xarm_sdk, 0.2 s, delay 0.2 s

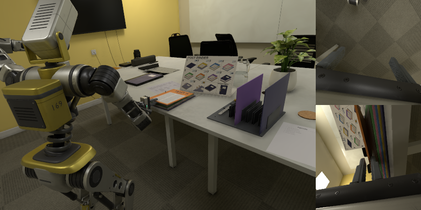R 617 -192 44, 88 -46 -7, -6 3 -100, 13. L 364 301 274, 0 0 -100, 0 100 0, 110. Base. Camera -517 -634 548, 86 32 -40, 31 -95 -10
right.set_servo_cartesian([617.2, -192.3, 44.1, -94.0, -0.1, -117.5])
right.set_gripper_position(100)
left.set_servo_cartesian([364.2, 301.1, 274.4, -180.0, 0.0, 180.0])
left.set_gripper_position(850)
base.move(0.0, 0.0, 0.0)

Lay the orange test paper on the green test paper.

right.set_servo_cartesian([577.6, -215.0, 75.3, -93.6, -6.9, -117.4])
right.set_gripper_position(185)
left.set_servo_cartesian([364.2, 301.2, 274.5, -180.0, 0.0, 180.0])
